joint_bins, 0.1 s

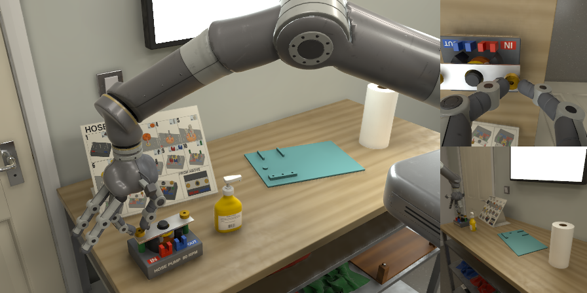R joints -73 62 -32 69 15 68 -79, 455 560 953, 0 0 -100, -12 99 0, 10, tips 0 -18 176, 30 124 157, 0 16 178, -30 125 156. Torso joints 874. Base. Camera -307 716 1535, 80 -38 -46, -44 -90 -1

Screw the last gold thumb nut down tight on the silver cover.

128 128 128 127 128 129 128 17 128 128 128 128 128 128 128 128 128 128 128 128 128 128 128 128
